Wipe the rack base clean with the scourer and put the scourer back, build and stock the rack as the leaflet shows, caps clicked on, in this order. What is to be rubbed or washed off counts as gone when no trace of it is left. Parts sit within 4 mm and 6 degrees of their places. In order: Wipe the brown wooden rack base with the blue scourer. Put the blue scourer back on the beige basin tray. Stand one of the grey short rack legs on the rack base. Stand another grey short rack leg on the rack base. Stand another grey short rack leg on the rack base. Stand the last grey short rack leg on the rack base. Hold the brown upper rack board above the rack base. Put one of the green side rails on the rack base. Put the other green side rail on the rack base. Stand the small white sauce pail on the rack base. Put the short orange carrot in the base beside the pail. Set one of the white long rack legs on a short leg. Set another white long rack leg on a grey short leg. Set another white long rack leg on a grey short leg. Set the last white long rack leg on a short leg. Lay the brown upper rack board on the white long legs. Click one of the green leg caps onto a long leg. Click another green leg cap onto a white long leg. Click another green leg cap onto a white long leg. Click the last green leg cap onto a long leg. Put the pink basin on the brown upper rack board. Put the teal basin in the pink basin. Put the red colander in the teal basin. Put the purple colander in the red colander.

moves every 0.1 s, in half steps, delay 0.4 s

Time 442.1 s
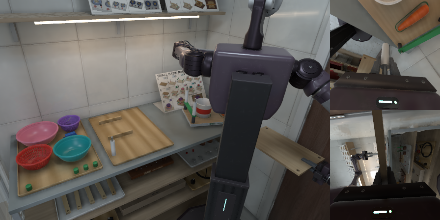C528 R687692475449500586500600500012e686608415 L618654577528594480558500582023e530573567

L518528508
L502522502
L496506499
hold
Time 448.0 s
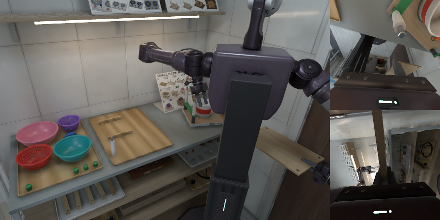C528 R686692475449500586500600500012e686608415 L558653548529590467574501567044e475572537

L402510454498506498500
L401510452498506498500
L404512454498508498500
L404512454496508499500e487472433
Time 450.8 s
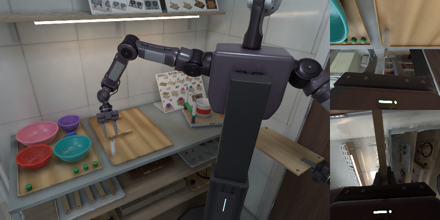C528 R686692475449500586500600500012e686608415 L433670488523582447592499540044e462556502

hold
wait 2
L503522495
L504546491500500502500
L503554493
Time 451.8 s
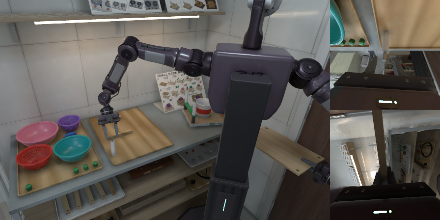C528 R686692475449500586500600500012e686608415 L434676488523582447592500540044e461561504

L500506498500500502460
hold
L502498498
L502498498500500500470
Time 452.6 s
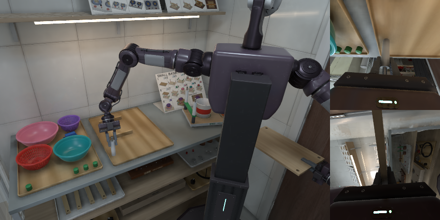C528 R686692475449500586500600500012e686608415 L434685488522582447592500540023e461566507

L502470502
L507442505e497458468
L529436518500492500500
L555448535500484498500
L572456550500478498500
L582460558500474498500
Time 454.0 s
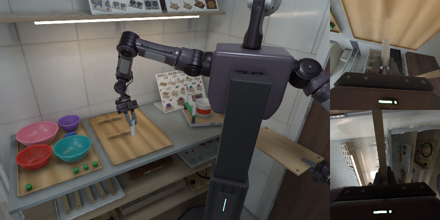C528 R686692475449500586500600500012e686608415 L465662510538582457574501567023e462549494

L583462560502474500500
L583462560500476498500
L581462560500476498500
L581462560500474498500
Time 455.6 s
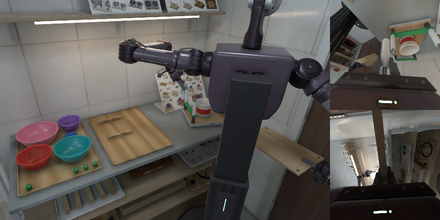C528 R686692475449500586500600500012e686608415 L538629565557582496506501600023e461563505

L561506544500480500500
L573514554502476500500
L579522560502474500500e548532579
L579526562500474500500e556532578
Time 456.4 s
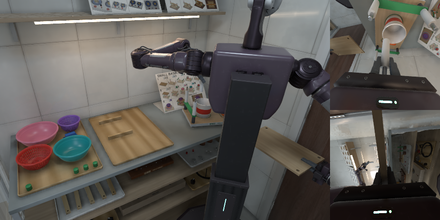C528 R686692475449500586500600500012e686608415 L570629590555582515472501596023e475579536

L576530559500474500500
L577532561502474502500
L577530561502474502500
L576530559502474500500e596510536
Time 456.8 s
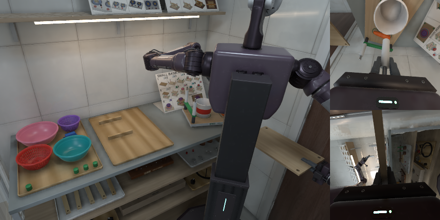C528 R687692475449500586500600500012e686608415 L588636604551582526453501588023e491586551

L575528559502474500500e599506529
L575528559500474500500e605506522
L572528556500474500500e608502515
L563530552502476500500
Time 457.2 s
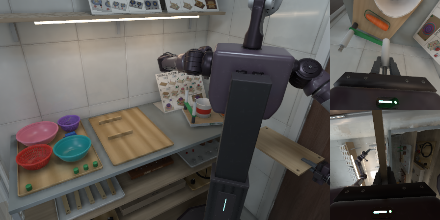C528 R687692475449500586500600500012e686608415 L606643618545582535437501578023e511590560

L538536533502486500500
L514538515502494500500
L499526504
hold
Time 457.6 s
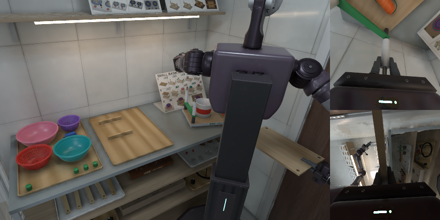C528 R687693475449500586500600500012e686608415 L623650631537582543423501564023e534591564

hold
hold
hold
hold
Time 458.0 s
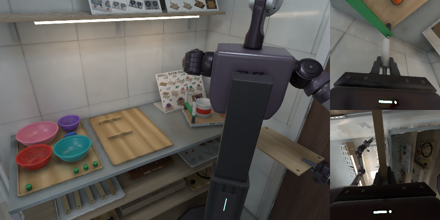C528 R687692475449500586500600500012e686608415 L627656635535582545420501560023e538593563

L493496497
hold
L493496497
hold
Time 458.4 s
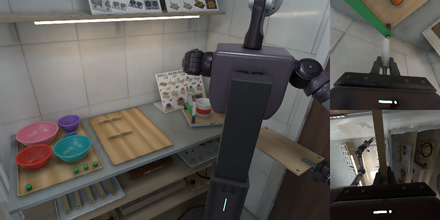C528 R687693475449500586500600500012e686608415 L627656635535582545420501560023e538593563

hold
hold
L498500498
L498504498
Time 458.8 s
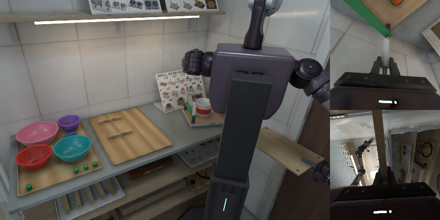C528 R687692475449500586500600500012e686608415 L627656635535582545420501560023e538593563

L496508499502500500500
L496508499502500502500
L496508499
L498508498
L498510498
L498510498
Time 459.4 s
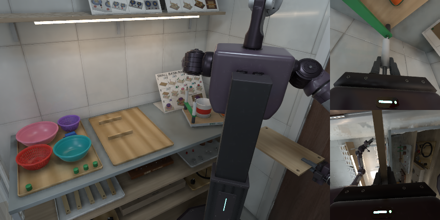C528 R687692475449500586500600500012e686608415 L627658635535582546420500560023e538594563

L497510497
L497508497
L497508497
L497510497
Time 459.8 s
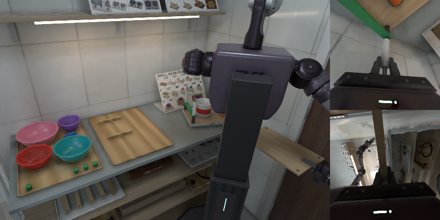C528 R687692475449500586500600500012e686608415 L627660635534582546420499560023e539594563

L498510498
L498508498
L497506497
hold
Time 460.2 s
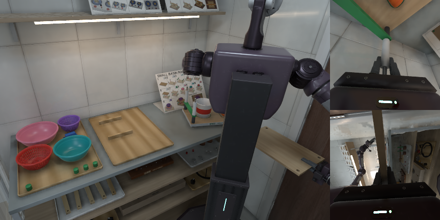C528 R687692475449500586500600500012e686608415 L626663635534582546420499560023e539596562

hold
L498498498
L498498498500500500500
hold
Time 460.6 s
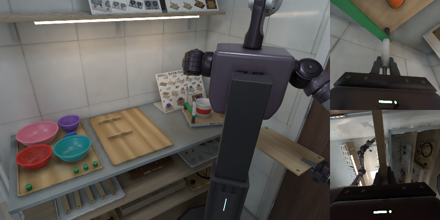C528 R686692475449500586500600500012e686608415 L627664635534582547420499560023e539596562

hold
hold
hold
hold
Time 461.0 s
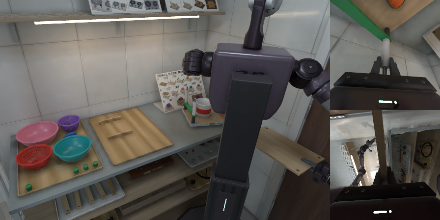C528 R687692475449500586500600500012e686608415 L627664635534582547420499560023e539596562

hold
hold
L498498498500500500521
hold
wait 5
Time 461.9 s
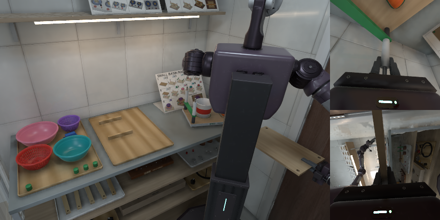C528 R687692475449500586500600500012e686608415 L627664635534582547420499560023e539596562

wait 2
L495470497500500498500
L493438495497500497500
L485414487494502493500
L474404477488504490500
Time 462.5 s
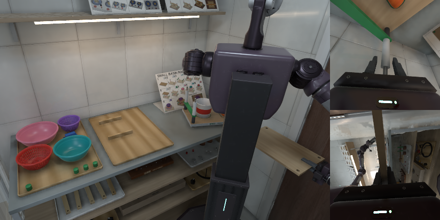C528 R687692475449500586500600500012e686608415 L627664635534582547420499560044e539596562

L464404469481506486500
L459418464478508482500e452476504
L472452473485506487500
Re503502505
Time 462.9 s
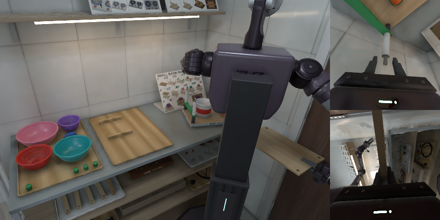C528 R687693475449500586500600500012e686608415 L625650633537582543421504561044e533591564

L499500496498500500500
Re506502507
hold
Re509506512
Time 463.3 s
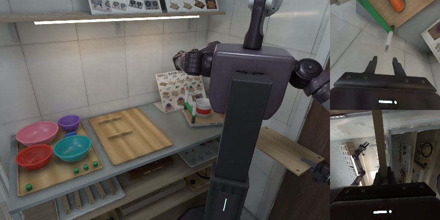C528 R686692475449500586500600500012e686608415 L618635628547582532424519562044e525588564

hold
Re511512520
hold
Re511516524
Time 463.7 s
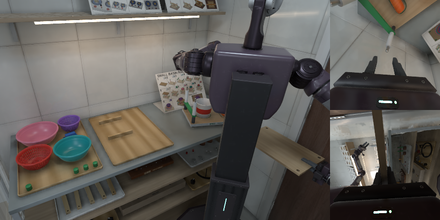C528 R687693475449500586500600500012e688607416 L619636628546583532424519562044e526588564

Re513518530
R495484505e513508522 L488490490495502495500
R487460513505496503500 L469472472485504487500
R477436524507494503500 L452458457475508479500
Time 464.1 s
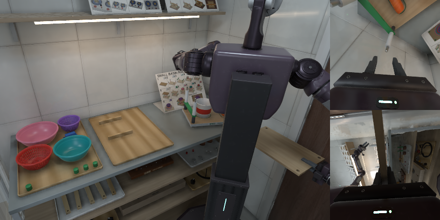C528 R686693475449500586500600500012e690608419 L619636628546583532424519562044e526588564

R468416530507494503500 L444450451472510475500
R467406534507492505500 L444450451470510476500e444488488
R467402536507492505500 L446450450470510476500e442476488
R469402537507492505500e456486460 L448452452470510476500e441474484
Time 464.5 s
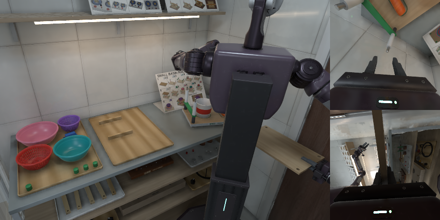C528 R686688477447500585500600500012e691605417 L615632624552582524427528562044e519589563

R471402535507492505500 L448458452470510476500e445478481
R469402536507492505500 L447460452470510476500e446478477
R467404536507492505500 L444468451470510476500e450486476
R465406538507492505500 L444474451470510476500e453490473
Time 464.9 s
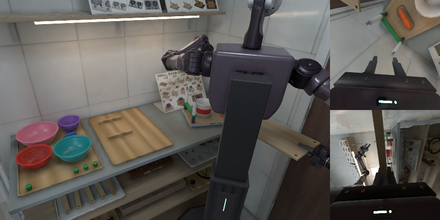C528 R679669484442501581501600499012e682598405 L603622614568573503439554558044e505585559

R462412543507490505500 L444482451470510476500e457494473
R458420550507488505500 L445488455470508476500
R451434558507486505500 L447494454471510478500
R445446565505484505500 L447496454471510478500e472500475
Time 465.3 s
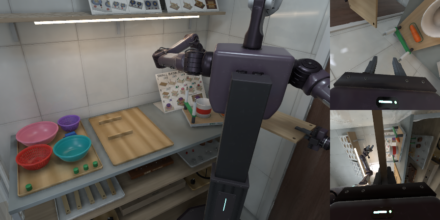C528 R672649493436501577501600500012e671597399 L592614603579559484454575547044e493582553

R442460570505482505500 L447502454470510476500e474498477
R441470575507482505500 L449506456472508477500e479504480
R441476575505482505500 L457512464478506482500e485500487
R441478575505482505500 L464526467482508483500e497496495
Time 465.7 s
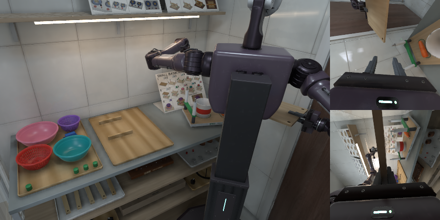C528 R662634505429501570501600500012e667603401 L581612593586538467472591531044e485583546

R440478573505482505500 L464546467482508483500e503494503
R445480567505484505500 L464560467480506484500e509496512
R457484555503488505500 L467558472483506487500e518492518
R471488537503492505500 L477544478488504490500e519496520
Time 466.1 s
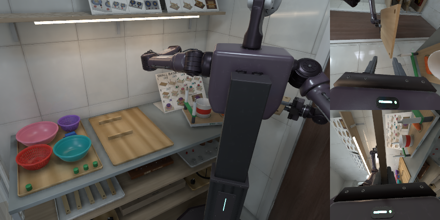C528 R649628521420501560501600500012e676614412 L570614585589517457488598514044e481583543

R487492515 L489520486
hold
hold
R501496496505500505500
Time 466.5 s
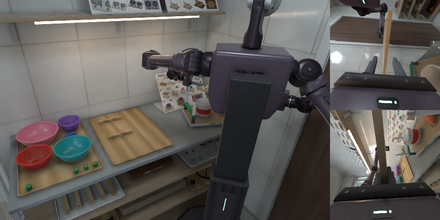C528 R637625535413500550501600500012e683621426 L563627580587501452499600501044e483582545

R500496498506500507500
hold
hold
R500494498503500505500
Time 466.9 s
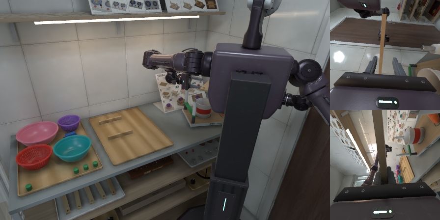C528 R636624536413500549501600501012e683621426 L562628579587499451501600500044e483582545

hold
R501496496 L503498493
hold
R500496498503500505500
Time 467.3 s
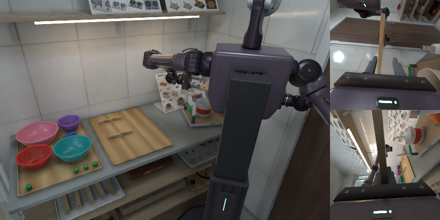C528 R636624536413499549500600502012e683622426 L562628579587499451501600500044e484582545

L502498498
hold
L503498495
L512486489500502500500
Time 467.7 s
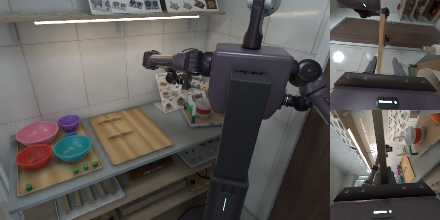C528 R636625536413498549499600502012e683622426 L562628578587500451500600500044e483582545

L524474480502502502500
L535474472
L542482468502502502500
L548490469
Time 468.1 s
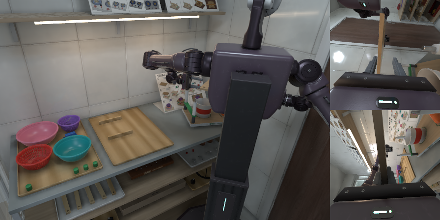C528 R636625537413498549499600502012e683622426 L563627578587499451501600500044e483583545

L552496468
L548498469
L543498472
L527498482500498500500
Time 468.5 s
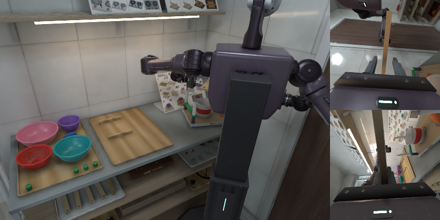C528 R636624536413498549499600502012e683622426 L573623572586501450499600502044e481590539

L510498490
hold
L498498498500500500460
L498500498500500500460
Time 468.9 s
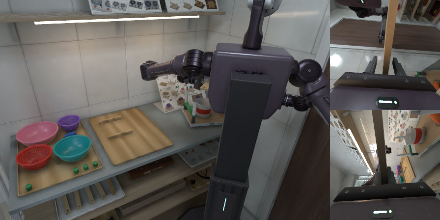C528 R636625536413498549499600502012e683622427 L582623567587501450499600502044e480596536

L500498498502500500460
L501498496
L501498496500500500470
hold
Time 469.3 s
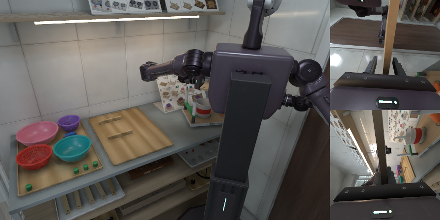C528 R636625536413498549499600502012e683622427 L582623567587501450499600501044e480596536

hold
hold
hold
hold
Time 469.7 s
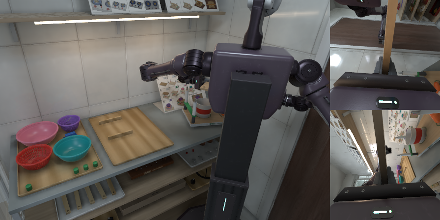C528 R636624536413498549499600502012e683622427 L582623567587502450499600502012e480596536

R499496496502500500532
hold
hold
hold
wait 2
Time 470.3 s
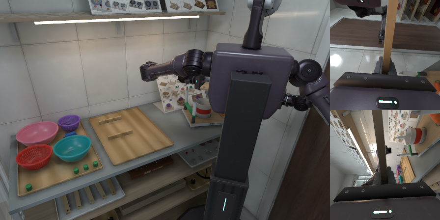C528 R636624536413499549500600502012e683622426 L582624567587501450500600502012e480596536

hold
hold
R507500494 L492494502
R523500485 L476494511
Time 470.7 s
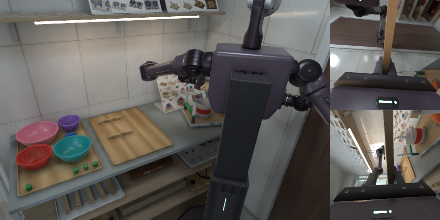C528 R636624536413498549499600503044e683622426 L582624567587504450497600503012e480596536

R536500476 L465494518
R537500473 L464494520
R530500479 L469496515
R516500488 L483496508
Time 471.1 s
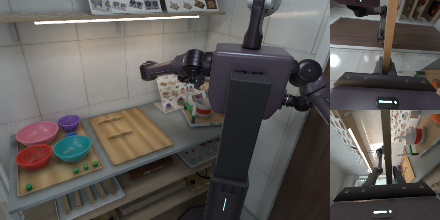C528 R639624535413498549499600503044e683621425 L579624568586504450497600503012e480595537

hold
hold
hold
hold
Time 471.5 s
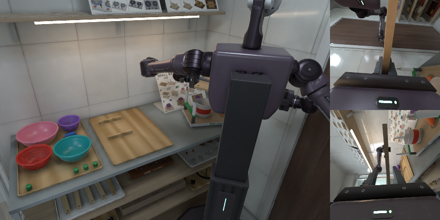C528 R645625532413498550499600503044e685618423 L573624572587504450497600503012e480591539

hold
R501500496
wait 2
R499500496 L493502508497490495500
L486512521497478495500
L478520531497468495500
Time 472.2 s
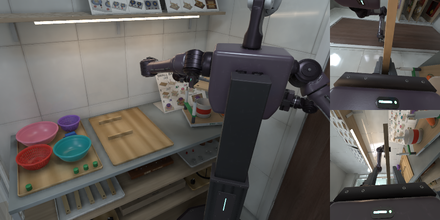C528 R645625531413498549499600503044e685617423 L573624572587504450497600503012e480591539

L475522536497466495500
L472524539497464497500
L474524541497464497500
L475524542497464495500e486518454
